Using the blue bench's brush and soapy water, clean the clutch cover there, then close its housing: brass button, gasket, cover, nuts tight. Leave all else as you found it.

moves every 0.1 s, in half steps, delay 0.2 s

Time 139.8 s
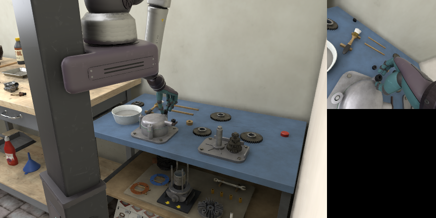C522 R504616538501600499557500582027t515526624i523568626m506568625r490540566l479539559e506478508

R503498499503376502500e696564331
R506496502505378503500
R512494503504384501500
R518494505504388498500e599660325
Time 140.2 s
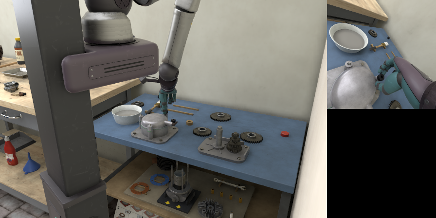C522 R503617537500600498486502599027t515527624i523568626m506569625r490540566l479539559e533482490

R523494506504386498500e547658380
R515494506503378502500e505628453
R506496502502372504500e477592520
R502498501501370503500
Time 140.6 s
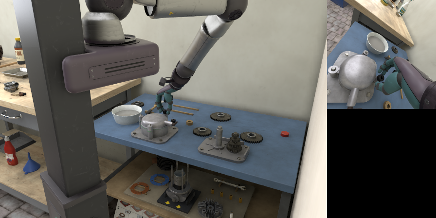C522 R504617537502600499432502573027t515526624i523568626m506568625r490540566l479539559e552505462

R498498499499370502500
R497496501497372501500e434520608
R497496501497388501500
R497496501498412499500
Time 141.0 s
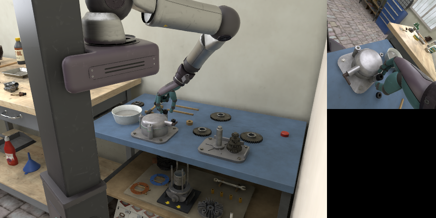C522 R505617538501600501400501507027t515526624i523568626m506568625r490540566l479539559e547518469

R498498499498446499500
hold
R499498497500492500500
hold
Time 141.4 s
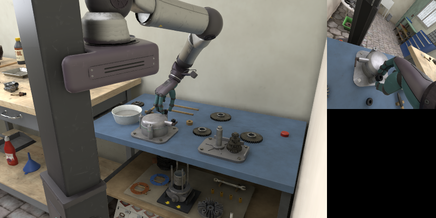C522 R505616538500600500417500444027t515526624i523568626m506568625r490540566l479539559e538519483

hold
hold
R499500497500504500500t500509501i500494500m500490501
R501500498500510500500
R499500497500520500500t500504500i500494500m500495500
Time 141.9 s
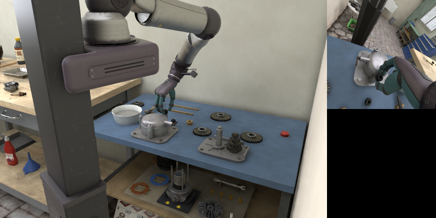C522 R505616538500600500419500441027t515526624i523568626m506568625r490540566l479539559e538518484

R501500498500534500500t500502500i500496500m500497499
R502500497500558500500t501516494i499493497m499490495r500500499l500501499
R502500497500584500500t503528489i498487495m499484493r500500497l501500497
R502500497501608498500t504533485i498485494m499482491e558498404
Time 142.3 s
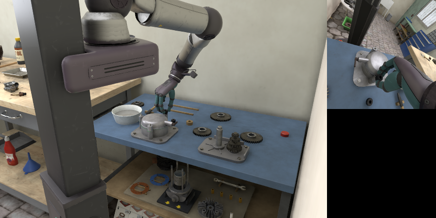C522 R505616538500600500413500450017t515531625i524563626m506564626r490540566l479539559e539519482

R501498496503622499500t503529487r500500497l501501497
R499498497502630501500t503529487r500500497l501501497
R499498497502632501500i497486495
R499498497502626501500t503528488i497487495r500500497l500500498
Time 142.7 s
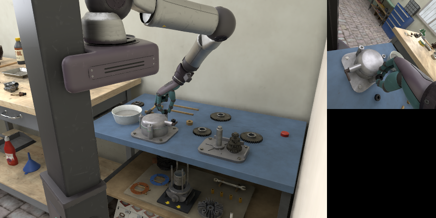C522 R505617538501600500400501503013t516534624i525561625m506563626r491540563l479539557e548518468

R497498498502618501500t502526488m499483492r499500497l500500498
R495498497502614501500t502526489i497488496m499484493l500500498
R496498499503612502500t502525490r500501498l500501498e408348662
R499496502502616501500i497490496r500501498
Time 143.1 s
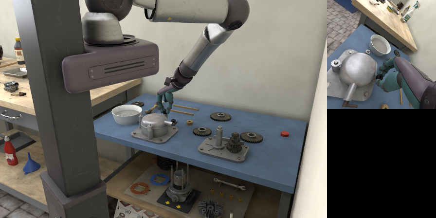C522 R504617538501600499429501570013t516534624i525561625m506562626r491540560l479540554e553506462

R502496501501620498500m499485494l500501499
R504496501499624497500t504525490i498491497m499486494r500501499e378462620
R504498501501628496500m500487494l500501499
R504498498499630497500
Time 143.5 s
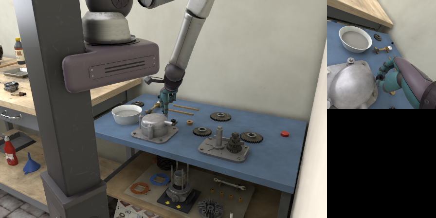C522 R504617538498600500489500599014t515533624i523560625m506562626r490541557l479541552e536484488

R503498499499632497500t501525490r499502499e417512562
R501498498498632499500t499525490m499489495
R501498498498634499500t499525491i499491497e453532534
R501498498498634499500t499525491m499490496
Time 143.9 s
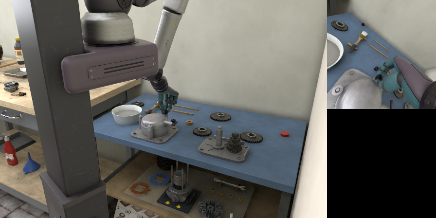C522 R504617538499600501560500580014t517532625i523561625m507560625r490542556l478542551e519483502

R501498498498634499500i499492497
R502498497497632501500t500524491i498493497m500491496
R501498496499632502500i498494498
R501498496499632502500t501523492i499495498
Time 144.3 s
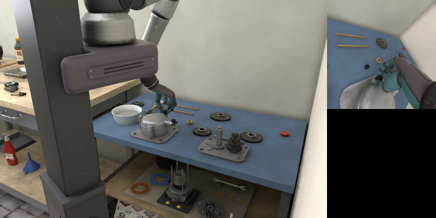C522 R504617538500600501597500523014t516531625i524559625m506560625r490543556l478542551e513489507

R501498496499634502500i499495498
R499498497499634502500
R499498497501634503500
R501498496501632503500t502525491i499494498
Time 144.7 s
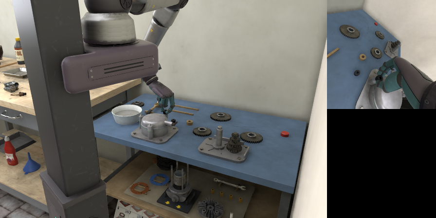C522 R505617538501600501580500440014t515531625i524559625m506560626r490543556l478542551e514498507

R502498497501632503500
R502498497501628503500
R502498497501610503500
R499498497502584501500
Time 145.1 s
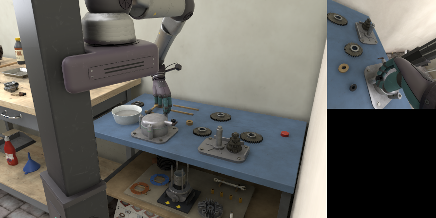C522 R505617538501600500525500403014t514531625i523559625m506561626r490543556l478542551e519507503

R499498497502550501500t504525491m499488495
hold
hold
hold
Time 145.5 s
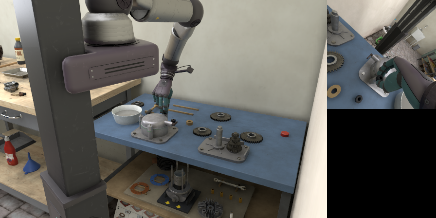C522 R505617538501600500462500407014t513532624i524559625m506562626r490543556l478542551e526511498

R499498497502496501500t504522492m500489495
R499498497502490501500t502510497i499497499m500495498
R499498497502480501500t500499500i500501500m500501500
R499498497502466501500t500497500i500503500m500503500
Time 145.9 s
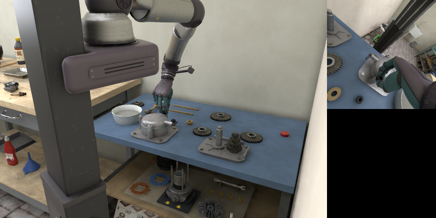C522 R505617538501600500460500409014t514532625i524559625m505562626r490543556l478542551e526511498

R498498499502442501500t500496500i500505500m500505500
R497500501502416501500t500495499i500507500m500506499r500498502l500499501
R496498502500392500500t501495499r500498506l501498505
R497498501500378500500t501498500i500503501m501502500r500500505l500498504
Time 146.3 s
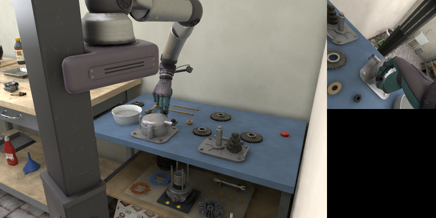C522 R505617538501600500472500404019t514529625i524561625m505564626r490543556l478542551e524510499

R498498499498372499500m501500500r500499503l501497504
R499498497500370500500r500500502l500499504
R497496498500370500500r500500502
R497496498500370500500r500500502l500501503
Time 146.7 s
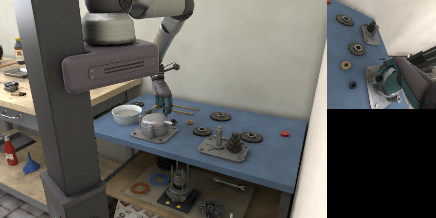C522 R505617538500600500543500410029t514525624i524567625m506569626r490541561l478539555e517504505

R497496498501370498500r500500502l501500502
R498498496501368498500i500501500r500500502
R498498496501368498500r500500502
R498498496500370500500e503452492
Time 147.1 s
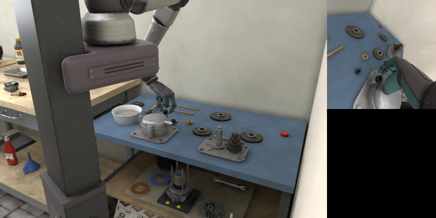C522 R505617538500600500590500457028t515525625i524567626m506568625r490541563l478539559e514494507

R498498496500370500500
R501498496500370500500r500499501e534466475
R499498494500368500500
R501498496500370500500
